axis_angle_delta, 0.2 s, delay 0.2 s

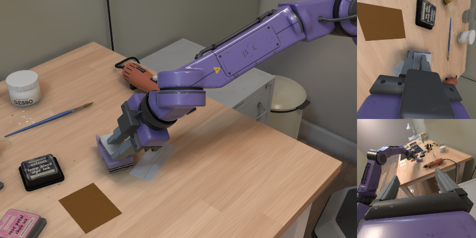R 410 33 287, 28 94 -18, 94 -31 -16, 94. L 555 694 66, 61 11 -79, 70 -53 47, 22. Camera 96 1227 648, 42 -69 -59, -85 -53 1

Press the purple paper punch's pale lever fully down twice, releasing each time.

right position: 0.0 0.0 0.0
left position: 3.5 -2.6 -0.1; rotation: 0.74 0.41 -0.53 0.2
